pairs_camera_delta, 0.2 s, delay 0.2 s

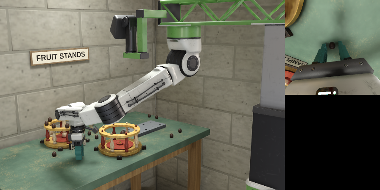R -302 292 1533, 2 98 21, 1 21 -98, 38. Base. Camera 625, -1 -98 -21

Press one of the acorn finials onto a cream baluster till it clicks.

position x=+0 y=+6 z=+1 rotation rx=+0.0 ry=+0.1 rz=+0.1 grip=-38 | base forward=+0 left=+0 turn_left=+0.0
